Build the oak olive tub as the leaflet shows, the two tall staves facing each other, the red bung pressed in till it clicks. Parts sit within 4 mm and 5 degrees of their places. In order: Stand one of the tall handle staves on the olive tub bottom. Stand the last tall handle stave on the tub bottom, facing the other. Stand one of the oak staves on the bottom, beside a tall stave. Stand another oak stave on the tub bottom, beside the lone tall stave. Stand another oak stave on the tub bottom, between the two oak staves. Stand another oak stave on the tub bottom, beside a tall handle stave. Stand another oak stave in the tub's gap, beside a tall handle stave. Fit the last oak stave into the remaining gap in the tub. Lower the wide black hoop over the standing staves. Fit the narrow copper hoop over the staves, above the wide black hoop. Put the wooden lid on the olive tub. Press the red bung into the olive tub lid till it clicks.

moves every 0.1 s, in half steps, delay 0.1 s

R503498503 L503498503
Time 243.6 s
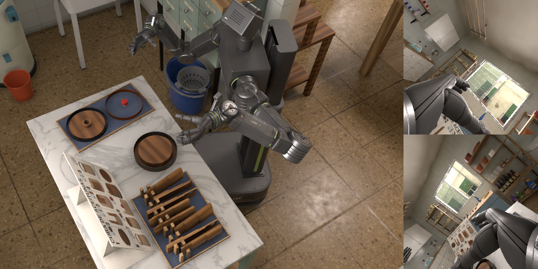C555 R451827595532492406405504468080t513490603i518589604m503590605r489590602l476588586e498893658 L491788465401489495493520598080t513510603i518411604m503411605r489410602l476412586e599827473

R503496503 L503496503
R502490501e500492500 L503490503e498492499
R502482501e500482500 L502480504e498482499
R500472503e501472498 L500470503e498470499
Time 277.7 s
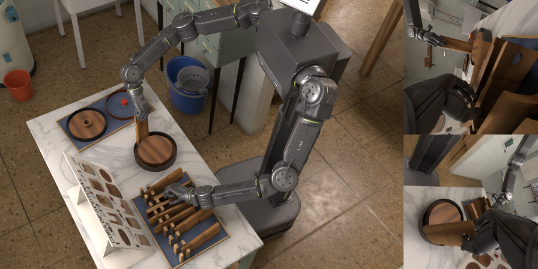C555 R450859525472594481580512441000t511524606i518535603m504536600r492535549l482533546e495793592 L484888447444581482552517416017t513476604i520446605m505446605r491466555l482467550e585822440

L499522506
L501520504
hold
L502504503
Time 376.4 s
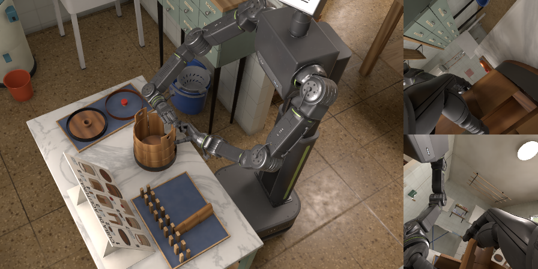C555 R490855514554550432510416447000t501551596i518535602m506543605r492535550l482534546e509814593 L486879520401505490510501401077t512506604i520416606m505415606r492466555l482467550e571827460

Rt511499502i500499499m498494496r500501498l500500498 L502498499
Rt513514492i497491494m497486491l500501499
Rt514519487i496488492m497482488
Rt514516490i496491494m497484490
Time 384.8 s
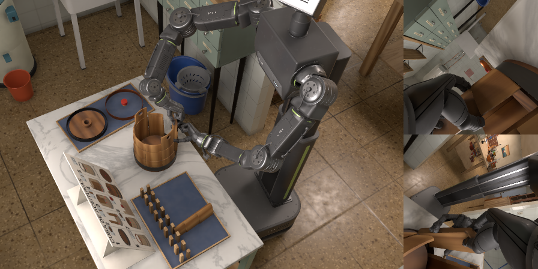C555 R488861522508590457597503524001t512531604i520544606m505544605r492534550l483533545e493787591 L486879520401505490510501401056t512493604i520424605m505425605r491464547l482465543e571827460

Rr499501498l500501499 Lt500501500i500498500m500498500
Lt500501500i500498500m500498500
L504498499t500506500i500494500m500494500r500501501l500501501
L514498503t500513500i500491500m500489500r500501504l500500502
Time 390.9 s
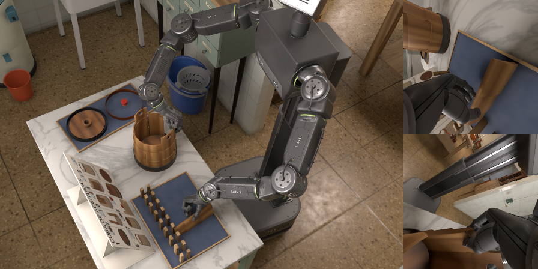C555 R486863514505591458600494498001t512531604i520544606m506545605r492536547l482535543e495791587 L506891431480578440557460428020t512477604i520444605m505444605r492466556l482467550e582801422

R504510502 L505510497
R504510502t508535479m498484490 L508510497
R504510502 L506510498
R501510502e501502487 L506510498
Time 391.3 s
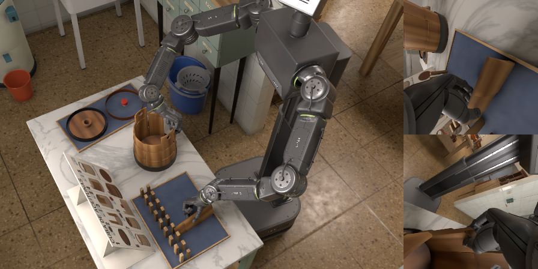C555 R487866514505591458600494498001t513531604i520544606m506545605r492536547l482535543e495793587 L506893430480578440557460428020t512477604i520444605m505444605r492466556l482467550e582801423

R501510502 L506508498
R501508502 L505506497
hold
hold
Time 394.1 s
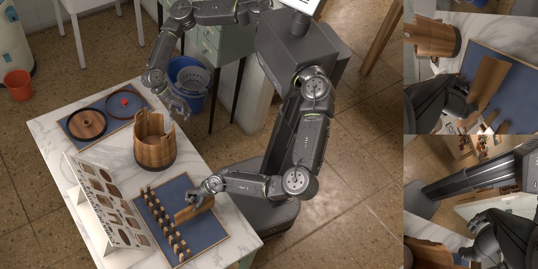C555 R494845523509586449599499516038t513514604i520565605m506564605r492534555l482533550e494781603 L507871435468577445552466422003t513469604i520452605m505452605r492466551l482467546e591790415

R561416582474454508500e524462588 L513468590515552536500
R555424574476458507500 L513478593516554538500r500499498l500499499
R543442556482468505500 L513480593516554538500
R530460537488478503500e514478534 L513482593514554539500
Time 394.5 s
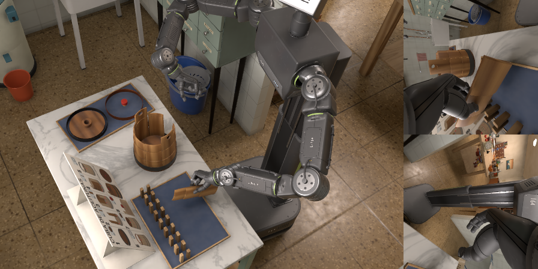C555 R503833535517579441592508537038t513514604i520565605m506564605r492534555l482533550e497776615 L508866449441572463533480408003t513469604i520452605m505452605r492466549l482467544e596790414

R516480520494486502500e505484514 L513482593514554539500
R508490509497494499500 L512482591514556539500r500499499l500499499
L510482593516556538500
L510482593516556538500
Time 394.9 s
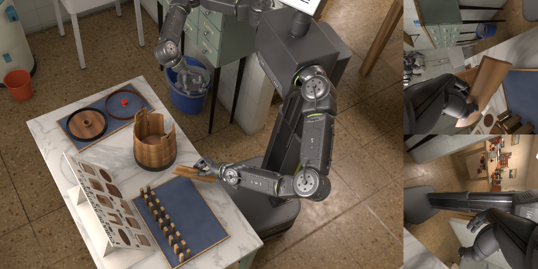C555 R506829539521577439589511544038t513514604i520565605m506564605r492534555l482533550e499773620 L509862466418557493504493400003t513469604i520452605m505452605r492465548l482466544e597791414

R501500502 L507482592514554539500
L507482592514554539500
L507482592514554539500
L507482592516554538500
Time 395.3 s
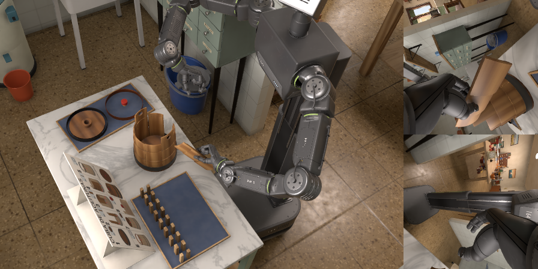C555 R506829539521577440589510544038t513514604i520565605m506564605r492534555l482533550e499773620 L510859484410535526472499404003t513469604i520452605m505452605r492465548l482465543e590794416

L506482590514554539500
L504482591513554537500
L503484590513554537500e422524549
L502482591513554537500
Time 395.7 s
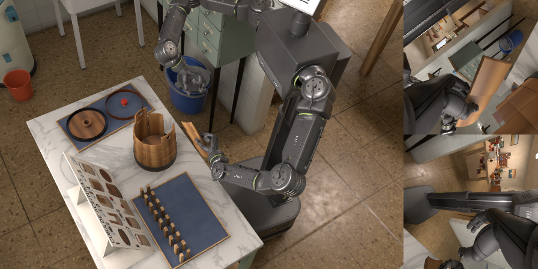C555 R506829539521577440589510544038t513514604i520565605m506564605r492534555l482533550e499773620 L511855501419511557442496419003t512469604i520452605m505452605r492465548l482465543e580799422

L501482587514550534500
L502484581511546531500
L501488562510536525500
L502490542507524517500
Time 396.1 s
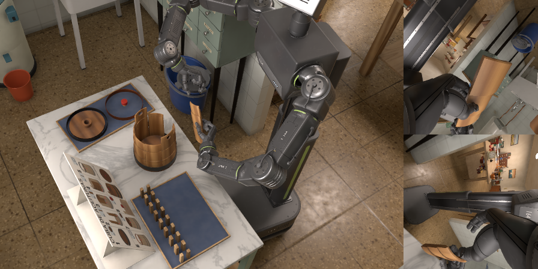C555 R506829539521577440589510544038t513514604i520565605m506564605r492534555l482533550e499773620 L511852517440490579422488439003t512469604i520452605m505452605r492465548l482465543e567803432

L502494521504512509500
L503496508
hold
hold
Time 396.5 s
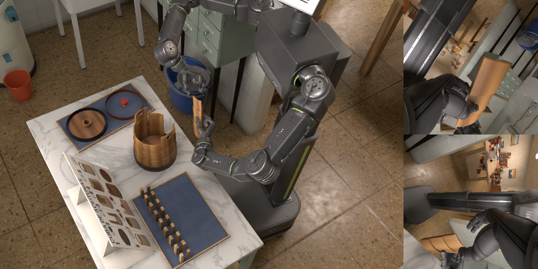C555 R506829539521577439589510544038t513514604i520565605m506564605r492534555l482533550e499773620 L511851521447485584418485445003t512469604i520452605m505452605r492465548l482465543e562804437

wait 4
R504498499 L503500498
hold
hold
hold
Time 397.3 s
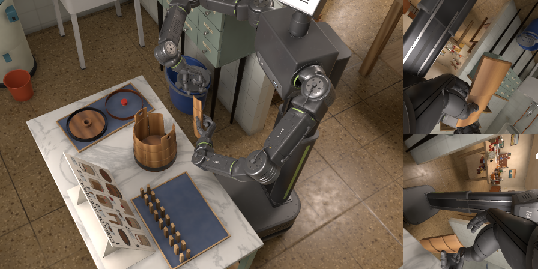C555 R506829539521577439589510544038t513514604i520565605m506564605r492534555l482533550e499773620 L511851521447485583418485445003t512469604i520452605m505452605r492465548l482465543e562805437

R504506492501498502500t500503500i500497500m499497500
R506512484503496501500t500505500i500495500m499495500 Lt509456466i494525485r499499499
R506524474504494502500i500495500
R509532467504492502500t500505500i500495500m500495500
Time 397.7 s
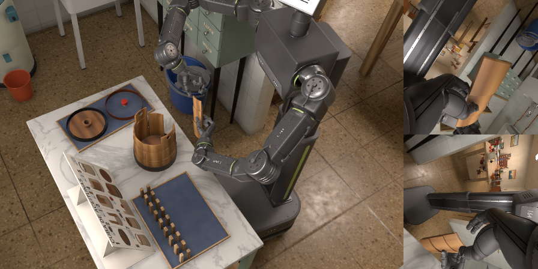C555 R506830537522577441589510545032t513517604i520562605m505561605r492534555l482533550e499773619 L511851521447485583418485445003t513469604i520452605m505452605r492464547l482465543e562805437

R511536466t500504500i500495500m500495500
R511534470t500504500i500495500
R511526480501500502500t500504500i500495500m500495500
R510518486t500504500i500495500m500495500
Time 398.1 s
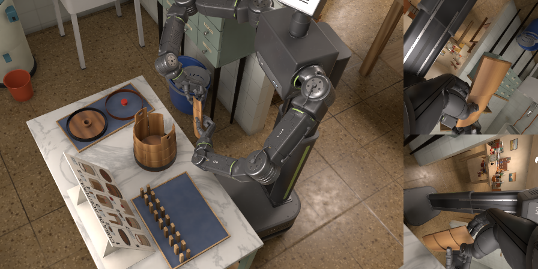C555 R507837531523578442587510548021t513521605i520556605m505556605r492534555l482533550e496777612 L511851521447485583418485445003t513469604i520452605m505452605r491464547l482465543e562805437

Rt500504500i500495500m500495500
Rt499504500i500495500m500495500
R503500501t499505500i500494500m500495500
Rt500505500i500494500m500495500
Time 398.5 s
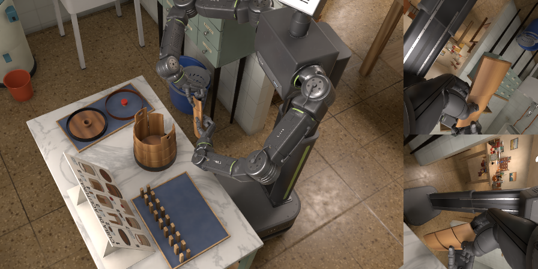C555 R508838530523579443587510548011t513526605i520550606m505550605r492534555l482533550e496778610 L511851521447485583418485445003t513469604i520452605m505452605r491464547l482465543e562805437

Rt500505500i500494500m500495500
Rt500501500m500495500
Rt501509497i499495498m500497498
Rt503524489i497489494m499491494r500500498l500500498
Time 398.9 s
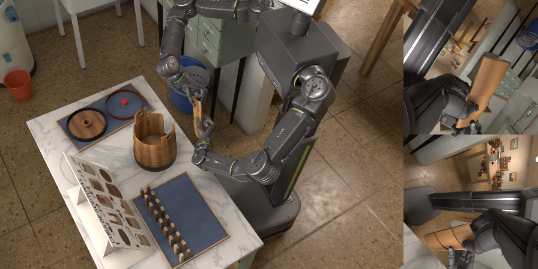C555 R508838530523579443587510548005t512527605i520545606m505545606r492534555l482533550e496778610 L511851521447485583418485445003t513469604i520452605m506453605r491464547l482465543e562805437

Rt505536480i496483491m499486490
Rt506537478i495481490m499484489r500500497
Ri496480490m499483490l500500498
Rt506535479r500500498
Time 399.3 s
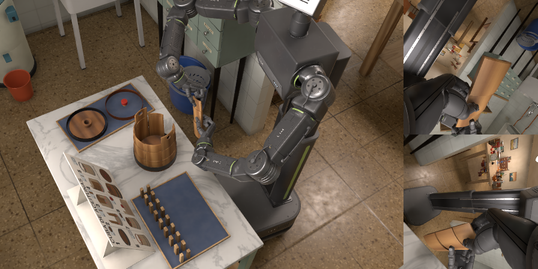C555 R508838530523579443587510548002t512531604i520545605m505545605r492534553l482533548e496778610 L511851521447485584418485445003t513469604i520452605m506453605r491464547l482465543e562805437

Rr500500498l501500498
Rr500500498l501501498 Lt506464478i495520490m498520488
Lt502486495i498507497m499507497
Rm498483489r500500498l500500498 L503498498t500501500i500499500m500499500
Lt500501500i500499500
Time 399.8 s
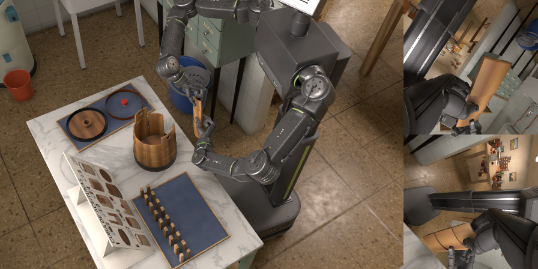C555 R508838530523579443587510548002t513531604i520545606m506546605r492534550l483534545e496778610 L511851521447485583418485445005t513470604i521452605m505452606r491464547l482465543e562804437

Lt500501500i500498500m500498500
Rr500501499l500501499 L504500499t500501500i500498500
Lt500505499i500494499m500495499r500501501l500500501
Lt500507499i500493500m500494499l500501503
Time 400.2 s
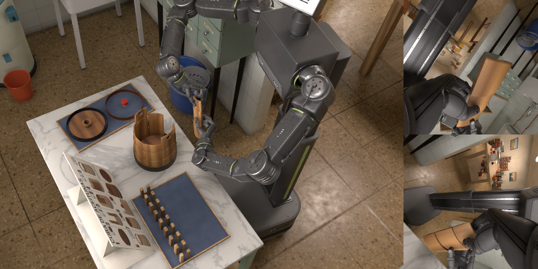C555 R508838530523579443587510548002t513531604i520545606m505545605r492534549l482534544e496778610 L511851520447485583418485445010t513472605i521449605m505450606r491464547l482465543e562804437

L503498498t500506500i499495501r500502505
Ri495480489r499501499l500501499 L509500489t500503501i499499501r500501504l501501505
L517502476
R503498501499506498500 L533508449499498498500t500499500r500500502l501501503
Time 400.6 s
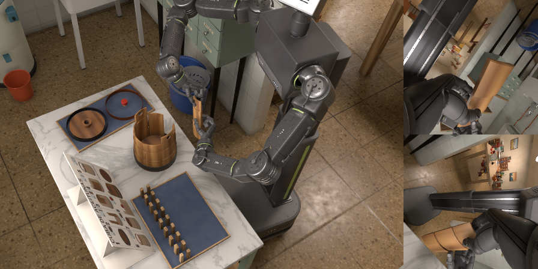C555 R508838530523579443587510548002t513531604i520545606m505545605r492535548l482535543e496778610 L512851519447485583418485445022t513479604i520444606m505444605r491466551l482467547e563804436

R506498501501514497500 L544510422498494497500r500500502e544482455
R507498503503530493500 L538506406494480485500l500500501e561472441
R511496505503544491500 L524498404490464475500r500500502l500500501e573464436
R512496507504554488500 L512494407487454467500e578460437
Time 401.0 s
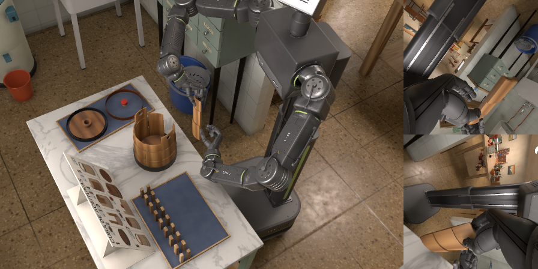C555 R509838530516579441594506534002t513531604i521545605m505546605r491535547l482536543e497778614 L518852503437492577423489437021t513478604i520444606m505444605r491466554l482467550e574800426

R513496508504560488500 L504492413488450465500e575458444
R513496508504564488500e530494555 L500490415488448465500r500500501e571456452
R511496509504566488500e532492553 L497490417488448465500
R510496508503566486500e532490551 L496490416488448465500
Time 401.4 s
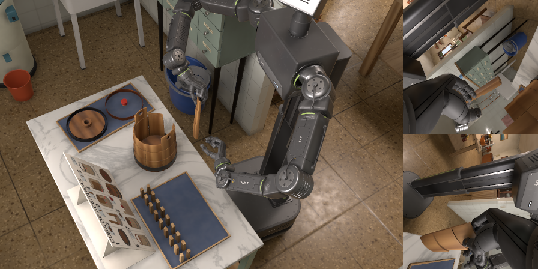C555 R510838531501580440600500501002t513531604i521545605m505546605r491535547l482536543e501778622 L518852489419511557442497418021t513478604i520444606m505444605r491466555l482467550e584794418

R512496507503564486500e532492546 L496490416485448464500
R513496505503564486500e530488545 L496490416485448464500
R512496507504564488500 L495490419488450465500
R509496506504564488500 L494490417488450465500
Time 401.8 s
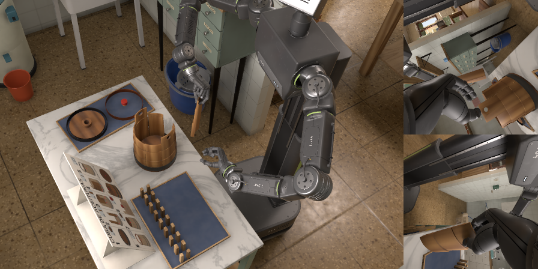C555 R511838533484582445592492462002t513531604i521545605m505546605r491535547l482536543e507776630 L516851473410535527471499404021t513478604i520444606m505444605r491466555l482467550e596786412

R506496505504566488500 L492490418488448465500
R499496503503566486500 L492490418485448464500
R494496499503564486500 L491490419485448464500
R486496497503564486500 L490490417485448464500
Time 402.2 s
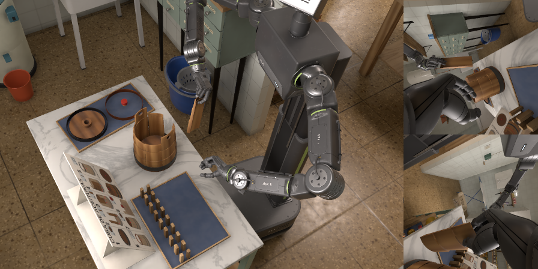C555 R511838534470585457568488428002t513531604i521545605m505546605r491535547l482536543e511773635 L515850457417555496501494400021t513478604i520444606m505444605r491466555l482467550e602778410

R478498496503564486500 L487492417485448464500
R465498495503566486500 L489492416487448463500
R458500495503568486500 L489492416485448464500
R452500494502568489500 L487492414485448464500e460454501
